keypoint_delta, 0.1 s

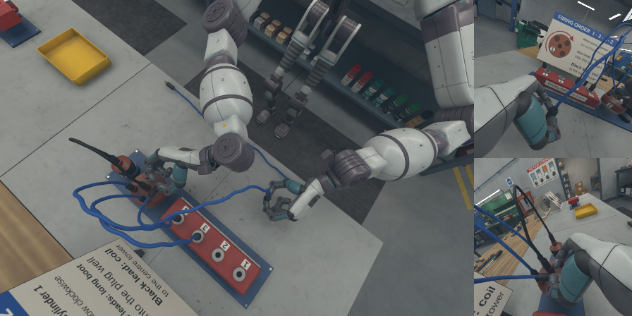R -180 604 127, -55 60 -59, -71 4 70, 4, tips 24 41 133, 27 76 136, 9 55 88. L 141 651 102, -77 60 20, 23 -3 97, 6, tips 24 -39 133, 27 -75 136, 9 -56 78. Base. Camera 719, 8 94 33, 100 -8 0

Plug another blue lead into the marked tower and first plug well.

R500500500507500493493500507t500492500i499506500m500499506 L500500500499501494501500506t501494498i501506497m500500500 B500500500
